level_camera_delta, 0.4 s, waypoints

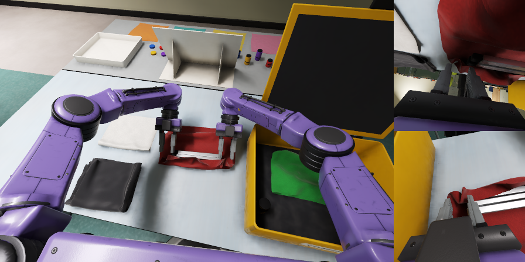R 112 599 314, -9 64 -76, -99 0 11, 34. L -117 599 341, -9 64 -76, 99 0 -12, 34. Base. Head 6 54. Camera 643, 0 81 58, 100 0 0

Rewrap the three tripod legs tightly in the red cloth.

R506471549531499496501 L507472548530500496502 B500500500
